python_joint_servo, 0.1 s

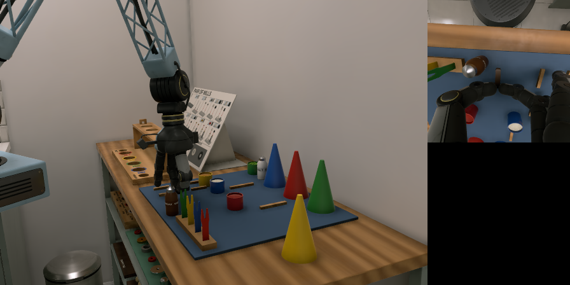R joints 48 29 30 131 -41 31 -45, 492 -205 54, -5 -8 -100, 50 86 -10, 2, tips 0 -16 158, 30 113 167, 0 10 161, -30 108 169. Torso joints 525. Base. Camera -261 -901 411, 78 59 -22, 60 -80 -4
arm.servo_j([0.840, 0.509, 0.523, 2.280, -0.713, 0.538, -0.781])
arm.gripper.move(0.002)
arm.move_thumb(0.000, -0.016, 0.158)
arm.move_index(0.030, 0.113, 0.167)
arm.move_middle(0.000, 0.010, 0.161)
arm.move_ring(-0.030, 0.108, 0.169)
torso.move(0.525)
base.move(0.000, 0.000, 0.000)

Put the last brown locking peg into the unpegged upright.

arm.servo_j([0.854, 0.493, 0.537, 2.281, -0.692, 0.551, -0.793])
arm.gripper.move(0.000)
arm.move_thumb(0.000, -0.008, 0.153)
arm.move_index(0.030, 0.109, 0.169)
arm.move_middle(0.000, -0.004, 0.153)
arm.move_ring(-0.030, 0.103, 0.172)
